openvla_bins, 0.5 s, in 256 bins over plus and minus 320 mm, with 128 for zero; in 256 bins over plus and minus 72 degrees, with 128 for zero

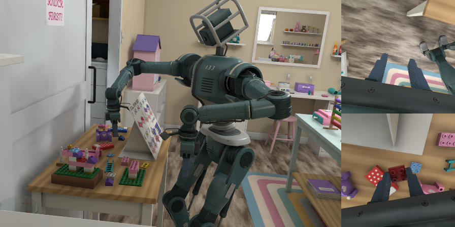R -283 102 1707, 1 96 28, 29 26 -92, 31. L 52 206 1197, -6 97 24, 5 -24 97, 42. Base. Camera 638, 8 -97 -24

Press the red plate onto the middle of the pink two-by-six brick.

145 143 82 132 70 113 3 128 128 128 128 128 128 96 128 128 128
